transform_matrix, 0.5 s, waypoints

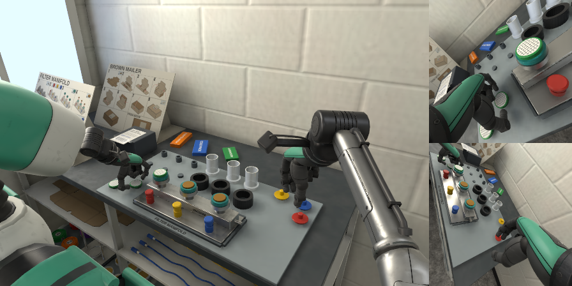R 493 -259 186, 1 0 -100, 75 66 0, 34, tips 15 22 124, 24 71 126, 6 72 125, -10 40 66, -22 39 60. L 480 253 14, 0 0 -100, -100 -3 0, 30, tips 16 -16 107, 16 -79 108, 7 -43 74, -10 -40 66, -21 -39 60. Base. Camera -7 -434 564, 71 54 -45, 59 -81 -2
right matrix: -0.664 0.748 0.006 0.493 0.748 0.664 -0.002 -0.259 -0.006 0.003 -1.000 0.186; gripper: 0.034; thumb: 0.015 0.022 0.124; index: 0.024 0.071 0.126; middle: 0.006 0.072 0.125; ring: -0.010 0.040 0.066; little: -0.022 0.039 0.060
left matrix: 0.030 -1.000 0.002 0.480 -1.000 -0.030 0.001 0.253 -0.001 -0.002 -1.000 0.014; gripper: 0.030; thumb: 0.016 -0.016 0.107; index: 0.016 -0.079 0.108; middle: 0.007 -0.043 0.074; ring: -0.010 -0.040 0.066; little: -0.021 -0.039 0.060
base: 0.000 0.000 0.000

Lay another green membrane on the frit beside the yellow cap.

right thumb: 0.015 0.023 0.124; index: 0.024 0.071 0.125; middle: 0.006 0.071 0.125; little: -0.021 0.039 0.060
left gripper: 0.023; thumb: 0.017 -0.021 0.106; index: 0.017 -0.072 0.107
